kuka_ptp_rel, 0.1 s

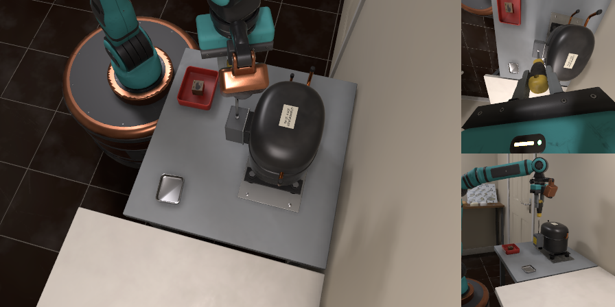R joints 12 2 77 0 100 32, 644 -128 317, 1 -1 -100, 70 71 0, 31. Camera 876 -419 864, -24 27 -93, 79 61 -3

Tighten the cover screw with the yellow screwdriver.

PTP_REL {A1 0.16, A2 -0.07, A3 0.07, A4 0.23, A5 -0.20, A6 -11.61}
GRIP(21.5)
